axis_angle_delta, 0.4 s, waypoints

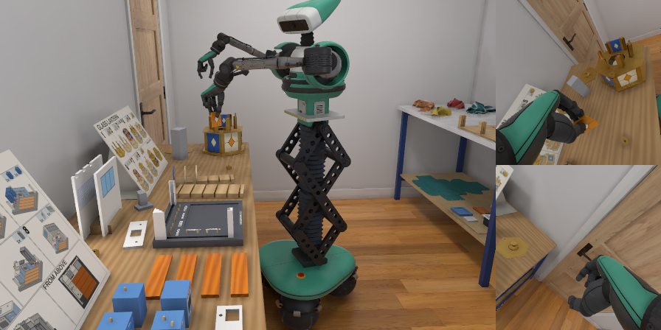R 399 -451 340, 0 0 -100, 99 -15 0, 19, tips 15 24 124, 15 71 125, 6 43 74, -10 40 66, -22 39 59. L 485 167 236, 1 -1 -100, -44 90 -1, 0, tips 15 -39 124, 24 -53 125, 7 -53 125, -10 -38 58, -21 -41 52. Base. Camera 822 1744 513, -27 -92 -30, -96 29 -2

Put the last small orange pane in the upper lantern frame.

right position: 0.0 0.0 0.0; rotation: 0.03 -0.34 0.94 0.7; gripper: 1.9; thumb: -0.1 -0.1 0.0; index: 0.0 0.0 0.0; middle: 0.0 0.0 0.0; ring: 0.0 -0.1 0.1; little: 0.0 0.0 0.0
left position: -3.9 -8.2 2.0; rotation: -0.03 0.01 -1.00 28.4; thumb: 0.2 -1.9 -0.7; index: -0.3 1.0 -0.4; middle: -0.1 1.0 -0.5; ring: 0.0 0.0 0.0; little: 0.0 0.0 0.0
base: 0.0 0.0 0.0
